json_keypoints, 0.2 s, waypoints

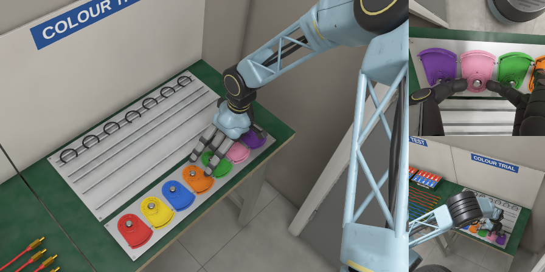R 633 -308 7, 0 3 -100, -14 99 3, 35, tips 0 -30 158, 30 119 162, 0 28 160, -30 118 162. Camera 186 172 951, 44 -38 -81, -58 -81 6
{"arm": {"points": [633.4, -311.5, 126.7, 636.9, -335.1, 5.9, 629.3, -280.4, 7.6], "thumb": [0.0, -30.4, 157.6], "index": [30.3, 118.8, 161.7], "middle": [0.0, 28.2, 160.3], "ring": [-30.3, 118.4, 162.1]}}

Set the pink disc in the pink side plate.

{"arm": {"points": [633.4, -311.6, 126.9, 636.8, -334.2, 6.1, 629.5, -281.5, 7.8], "thumb": [0.0, -30.0, 156.8], "index": [30.3, 118.2, 161.6], "middle": [0.0, 27.2, 160.3], "ring": [-30.3, 118.7, 161.8]}}
